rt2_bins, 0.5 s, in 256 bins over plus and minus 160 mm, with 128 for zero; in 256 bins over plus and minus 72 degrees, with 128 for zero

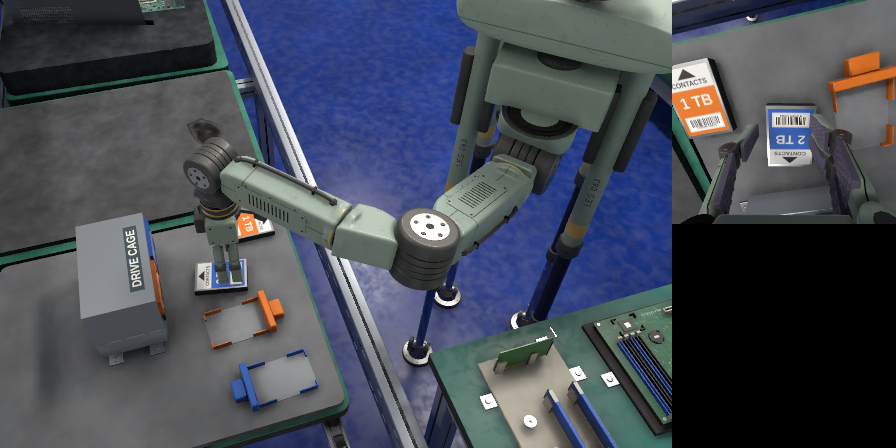R 574 -447 847, -1 0 -100, 85 53 -1, 64. Base. Camera 1167 49 1783, -61 -28 -74, -43 90 1

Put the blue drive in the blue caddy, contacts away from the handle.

0 138 118 126 128 128 128 72 128 128 128
